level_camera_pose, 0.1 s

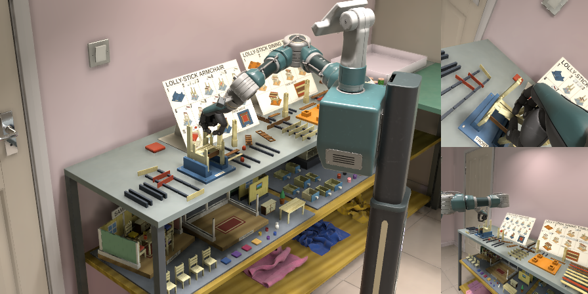R -25 887 1945, -5 100 2, -82 -5 58, 0, tips 17 34 106, 19 55 108, 6 44 64, -10 42 58, -22 41 52. Base. Camera 1037, 0 43 90, 100 -1 0
R494722736495600502418495558000t500500500i500500500m500500500r500500500l500500500 B500500500

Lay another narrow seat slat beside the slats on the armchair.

R496726735495600502420495560000t501504498i501496498r500499501
